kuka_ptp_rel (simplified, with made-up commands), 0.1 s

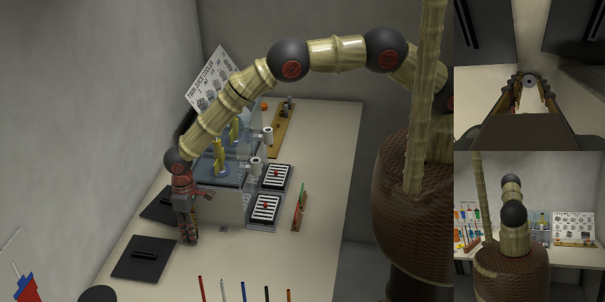R joints -57 53 26 56 0 44 18, 432 611 26, 0 0 -100, 63 -77 0, 33. Torso joints 341. Base. Camera -666 1104 1164, 70 -42 -58, -57 -82 -10

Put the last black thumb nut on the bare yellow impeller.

PTP_REL {A1 -0.02, A2 -0.39, A3 -0.03, A4 0.21, A5 0.00, A6 0.21, A7 0.02}
GRIP(27.0)
